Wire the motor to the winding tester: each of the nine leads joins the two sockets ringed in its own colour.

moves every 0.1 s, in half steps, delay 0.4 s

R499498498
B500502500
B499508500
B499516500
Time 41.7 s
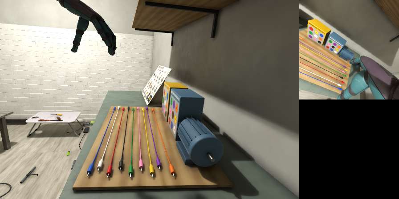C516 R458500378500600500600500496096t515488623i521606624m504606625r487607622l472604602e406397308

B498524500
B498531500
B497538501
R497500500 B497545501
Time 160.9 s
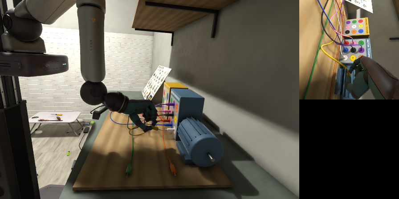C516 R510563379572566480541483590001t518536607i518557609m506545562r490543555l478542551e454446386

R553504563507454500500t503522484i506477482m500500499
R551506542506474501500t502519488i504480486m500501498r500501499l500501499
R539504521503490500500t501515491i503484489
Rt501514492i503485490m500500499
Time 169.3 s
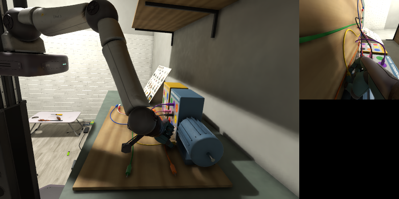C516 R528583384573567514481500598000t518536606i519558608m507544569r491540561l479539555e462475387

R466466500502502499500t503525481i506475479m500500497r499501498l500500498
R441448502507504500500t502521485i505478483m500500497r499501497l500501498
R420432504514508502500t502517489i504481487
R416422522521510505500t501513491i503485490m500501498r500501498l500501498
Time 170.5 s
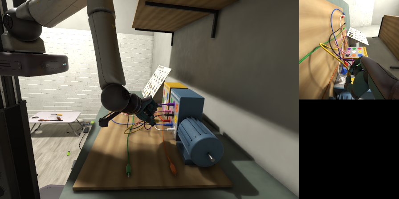C516 R514563395572567520493479597001t518535606i519557609m507545562r490543555l478542550e459454389

Rm500500501r500500501l501500501
hold
hold
hold
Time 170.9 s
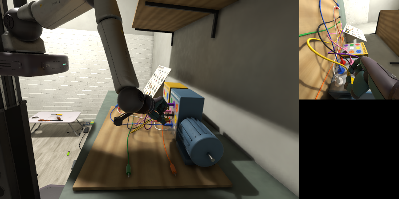C516 R522564399572566521494476597001t518535607i518557609m507545561r490544555l478542550e460457390

hold
R503498500502502499500
R506498501504502499500
R508498501506502498500
R508496501506502498500
R508496501
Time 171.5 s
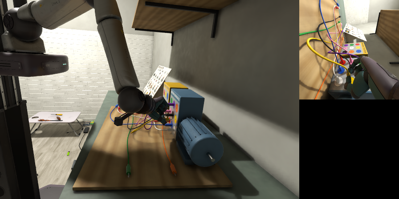C516 R522564399572566521494476597001t518535607i519557609m507545562r490544556l478542551e460457390

R510496500
R510498500
R508498501
R508498501
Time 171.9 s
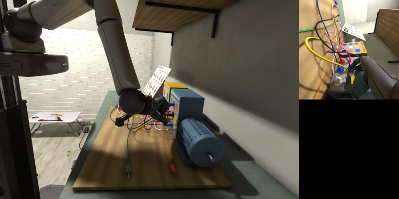C516 R524563399573565523495472596001t518535607i519557609m507545562r490544556l478542551e460458389

R511498502
hold
hold
Rr499499500
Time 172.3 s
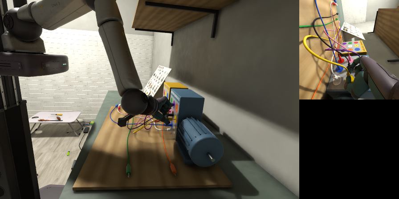C516 R526563399573565523495472596001t518535607i519557609m507545562r490544556l478542551e460459389

Rt503519489i503481487
Rt503518489
Rt502516491i502484489
hold
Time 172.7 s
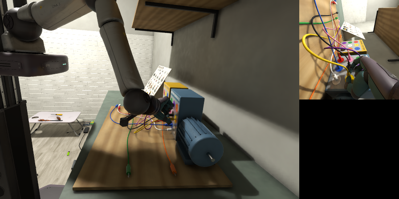C516 R527563399573565522495472596001t517535606i520557609m507545562r490544556l478542551e460459389

hold
hold
hold
hold
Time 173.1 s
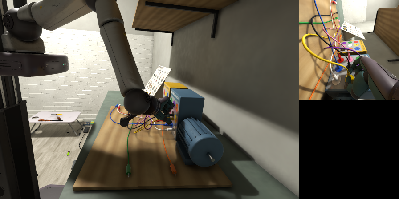C516 R527563399573565522495472596001t517535607i519557609m507545562r489543556l478542551e460459390

hold
R503500500
R510500500
R516498501
R518498502t503519489i503481488
R521498502t503522486i503479485
R518500502t503524484i504477482
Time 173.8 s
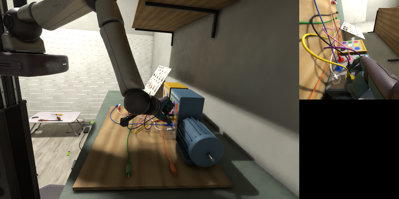C516 R528563399573565523495472596001t517535607i520557609m507545562r489543556l478542551e460460390

R514498500t504527481i506474478
Rt505529478i507472475
Rt505530477i507471474
hold
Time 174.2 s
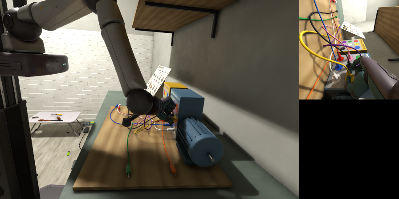C516 R530564399573565523495472596001t518535606i519557609m507545562r489543556l478542551e461461390

hold
R503498500t502516490i503482489
R500498500t500499500i500499500
Rt500498500i500502500
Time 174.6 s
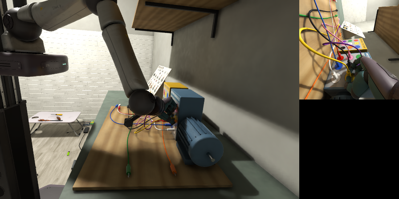C516 R531564399573565523495472596001t518536606i519557609m507545562r489543556l478542551e461461390

R496500501t500495502i499504500
R481500501t500494501i499507499m500499503r500499502l500499501
R466502500t500495500m500499506r501497504l501497504
R460502499t500499499i500503499r500499505l501498506
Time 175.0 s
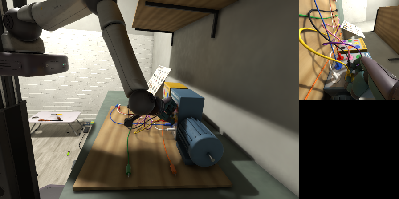C516 R531564399573565522495472596003t518534606i519558609m507545562r489543556l478542551e461461390

R462504497t500501499i500500499m500500506r500499503l500499503
R476502500m500500506r500500502l500500502
R487500499t500501500r500500502l500500502
Rm500499503r500500502
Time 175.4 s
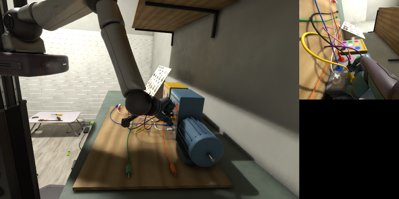C516 R526564399573565522495472596010t518529607i518564608m507544568r490541560l479540555e460460389

Rr500500502
Rm500500501r500500502l500500502
Rr500500502
Rr500500502l501500501
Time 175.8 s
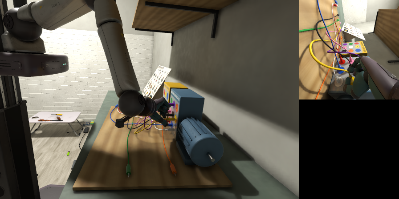C516 R524565399573565522495472596008t518531607i518564608m507543574r490541563l478540557e460459389

Rl501500501
Rr500499501
Rl500499501
hold
Rt500505500i501495500
hold
Ri500495500
Ri500495500
Ri500495500
Rt500501500i501495500
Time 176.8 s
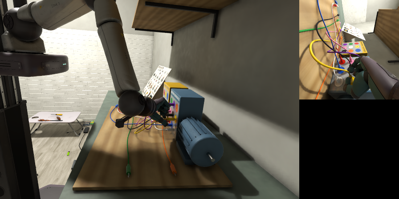C516 R524565399573565522495472596003t518534607i519560608m507544574r490540566l478539560e460459389

Rt500502500i501495500
Rt500503500
Rt500499499i500499499
Rt500503498i500496498m500500499r500500499l501500499
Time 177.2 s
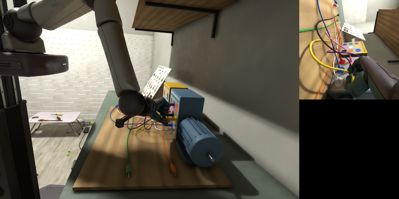C516 R524565399573565522495472596000t518536607i519555608m507544574r490540566l478539560e460459389

Rt500505497i501495497m500500497r500500497l501500497
R503498500
R508496501m500500497r500500497
R514494502i500495498m500500497r500500497l501501497
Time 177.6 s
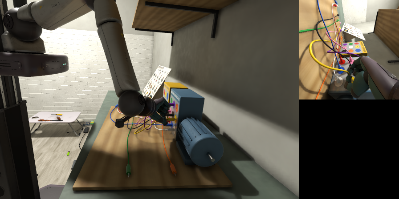C516 R524565399573565522495472596000t518536607i519553608m507544574r490540566l478539560e460459389

R517494503t500506497i500495497m500500497
R521492502i501494497m500500497r500500497
R524492503t500507497i501493497m500500497r500501497l500500498
Rm500500497l500500498
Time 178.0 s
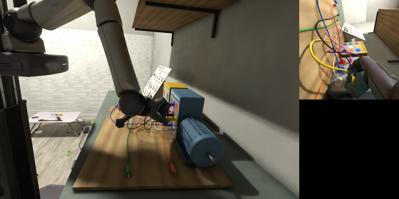C516 R524564399573565523495472596000t518537606i520552607m507544570r490540562l479539556e460459389

R519494503m500500497r500501497l500500498
Rm500500497l500501498
hold
hold
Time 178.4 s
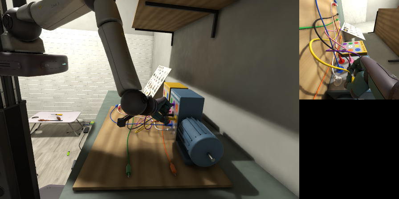C516 R525564399572565522495472596000t519537604i519551606m507544567r490540559l479540554e460459390

R518492505t499507499m500501499r500502499l500501499
R521492505
R522492504
R524492500
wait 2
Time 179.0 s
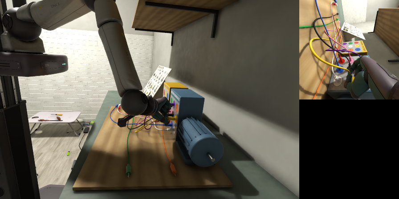C516 R525564399572565522495472596000t519538604i519551606m507544563r490542556l478541551e460459390

hold
R524494503
hold
R522496504
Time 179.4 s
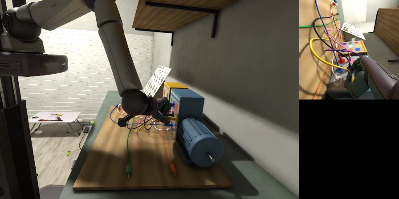C516 R526564399572565523495472596000t519538604i520551606m507545563r490543556l478542551e460460390

hold
hold
hold
hold
R508496501t499506499i501495498m500500501r499500501l500500501
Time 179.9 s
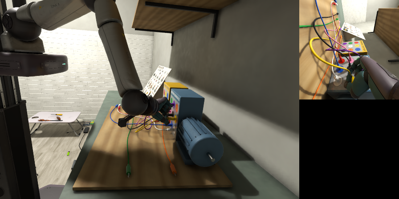C516 R526564399573565522495472596000t519538604i519551606m507545563r490543556l478542551e460460390

R503498500500500500500t499501501i500502500m500499505r499500503l501499503
R500498500t498494503i498510501m499499509r500498508l501498507
R498496501t498492504i498512501m499501508r500499506l500498505
R494492502t498491504i498512502m499500506
R490486500t499496501m500499503r500500502l500500502
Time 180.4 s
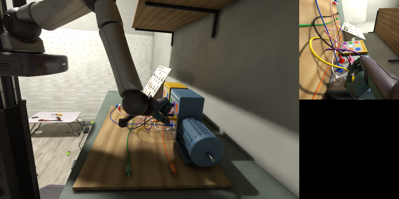C516 R526564399573565522495472596000t519537604i520552606m507545564r490542557l478541552e460460389

R473476489t500499499i499502501m500499502r500500502
R456466475500504500500i500499500
R439468455496522501500r500500502l501500501
R432478438493540500500r500499501
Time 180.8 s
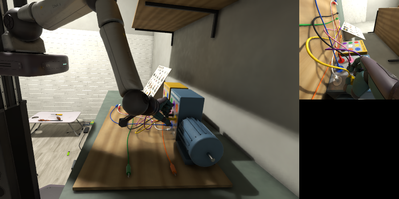C516 R526564400573565522495472596011t517529608i518565608m506544573r490541563l478539557e460459390

R436490430490554500500r500499501
R446500433488558501500l500500501
R455504439488560504500
R460508443489560505500
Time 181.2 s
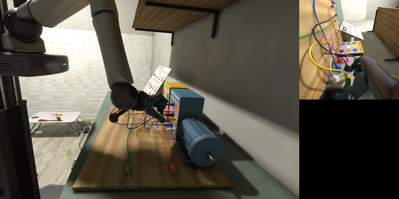C516 R517559392575565513506474596010t517529607i518565608m506543574r490541565l479539559e456450387

R463510443489560505500
R464512445489560505500
R465512446490560507500
R467512445491562508500
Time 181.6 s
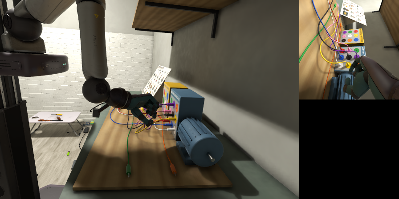C516 R508559379572566481541481589010t517530607i518565608m506544574r490540566l479539560e453443385

R467514445491562508500
R467516442491562508500
R466520441492560510500
R466526434494560509500
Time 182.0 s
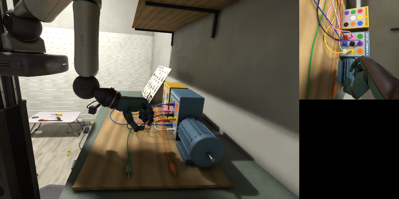C516 R501562367554567450574489566010t517530607i518565608m506544574r490540566l479539560e452441387

R464536427495558511500
R465546422497552509500e519540503
R475548437497536507500e517544493
R486544459e513544484
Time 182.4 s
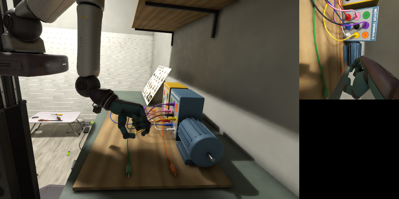C516 R494566355528567432594496535010t517530607i518565608m506544574r490540566l479539560e454442391

R495528482
hold
hold
R500498500
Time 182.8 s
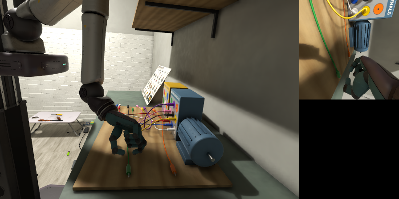C516 R490574345511567427599500516010t517530607i518565608m506544574r490540566l479539560e457449391

hold
R500498500
hold
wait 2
R500518500499502498500
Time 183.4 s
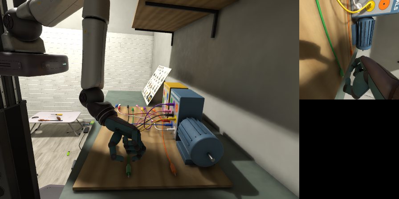C516 R490575345511567427599500515010t517530607i518565608m506544574r490540566l479539560e458451390

R503536500
R503542500
R500532500
R497518500
R497512500
hold
